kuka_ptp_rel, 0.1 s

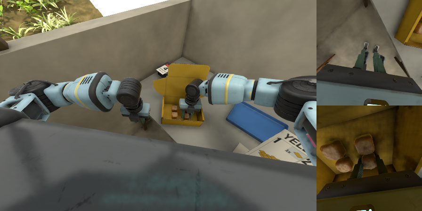R joints 100 19 -116 81 98 -68 55, 461 -106 23, -19 -2 -98, 9 -100 0, 35. L joints 81 40 -80 127 71 -96 88, 342 139 123, 0 0 -100, 6 -100 0, 24. Torso joints 480. Base. Camera 132 12 589, 55 9 -83, 16 -99 0

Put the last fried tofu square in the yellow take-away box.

R: PTP_REL {A1 -0.06, A2 -0.06, A3 0.00, A4 -0.09, A5 -0.02, A6 0.02, A7 -0.01}
R: GRIP(34.7)
